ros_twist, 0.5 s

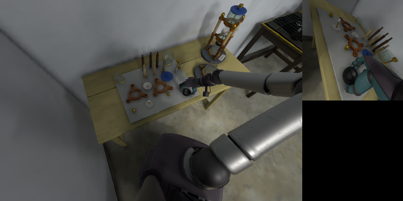R 489 107 25, 0 0 -100, 8 100 0, 53, tips 15 13 124, 24 80 125, 6 80 125, -10 40 59, -21 40 54. Camera 1 176 749, 42 16 -89, 36 -93 0

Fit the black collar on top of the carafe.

twist: {linear: {x: 0.079, y: -0.040, z: 0.108}, angular: {x: 0.00, y: 0.00, z: -0.15}}
gripper: {position: 0.038}
thumb: {thumb_x: 0.000, thumb_y: 0.000, thumb_z: 0.000}
index: {index_x: 0.000, index_y: 0.000, index_z: 0.000}
middle: {middle_x: 0.000, middle_y: 0.000, middle_z: 0.000}
ring: {ring_x: 0.000, ring_y: 0.002, ring_z: -0.003}
little: {little_x: -0.001, little_y: 0.004, little_z: -0.007}
